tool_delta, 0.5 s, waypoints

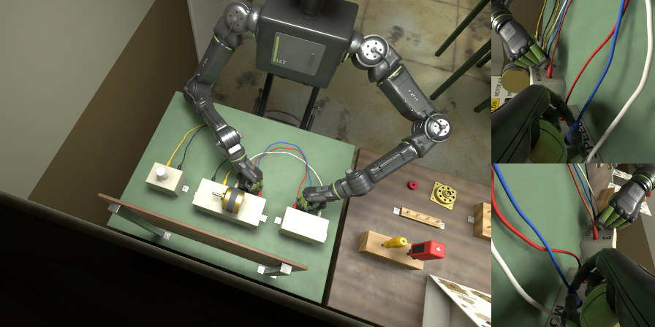R 33 1022 296, -17 78 -60, 96 -1 -28, 1, tips 18 34 107, 19 57 108, 7 45 63, -10 43 56, -22 42 51. L 241 1023 222, -26 77 -58, 91 0 -41, 1, tips 21 -35 107, 19 -56 108, 7 -45 63, -10 -43 56, -22 -41 51. Base. Camera 1057, 2 93 37, 100 -2 0

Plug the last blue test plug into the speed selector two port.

R492498504498499498499t502523485i505479484m499500500r500500500l500500500 L489503501503499503499t500477484i504521485m500500501r500500500l500500501 B500500500
